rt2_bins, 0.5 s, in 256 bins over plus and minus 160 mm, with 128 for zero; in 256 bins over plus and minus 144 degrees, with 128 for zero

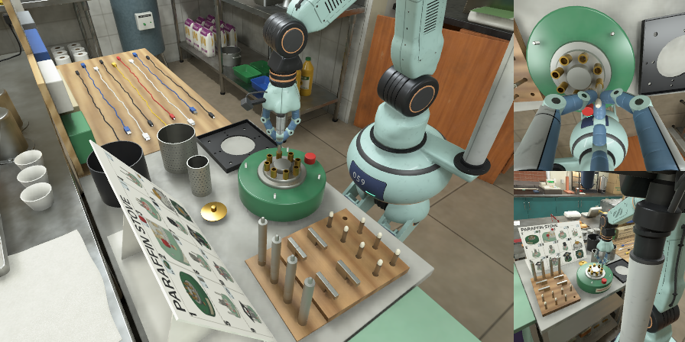R 352 -69 155, 0 0 -100, -62 -79 0, 5, tips 0 -12 145, 8 5 144, -8 5 144. Base. Camera 789 478 627, -43 -64 -64, -83 56 0

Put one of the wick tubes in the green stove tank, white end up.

0 128 128 119 128 128 128 255 128 128 128 128 128 128 128 128 128 128 128 128
